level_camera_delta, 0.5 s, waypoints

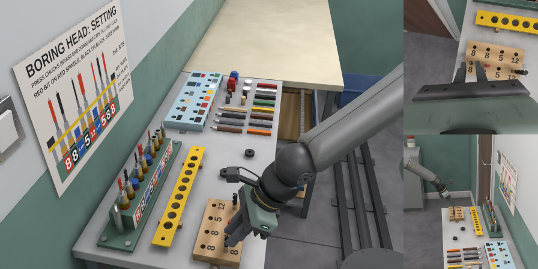R 53 618 484, -50 87 -2, -4 0 100, 21. Base. Camera 1515, -1 59 81, 100 2 0

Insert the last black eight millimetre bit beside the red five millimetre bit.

R492519501 B500500500
